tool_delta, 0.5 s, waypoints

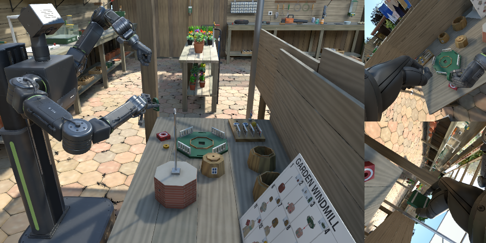R -136 471 1233, 73 26 63, -66 3 75, 20, tips 13 17 105, 13 61 105, 6 38 53, -9 36 48, -18 35 43. L -177 299 1273, 0 100 0, -100 0 5, 0, tips 29 -54 86, 17 -35 54, 4 -34 54, -8 -31 49, -18 -32 46. Base. Camera 676, 0 42 91, 100 1 0

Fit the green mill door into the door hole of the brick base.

R500500500500500500485t500508499i501493499m500500500r500500500l500500500 L500500500t500500500i500500500m500500500r500500500l500501500 B541508350
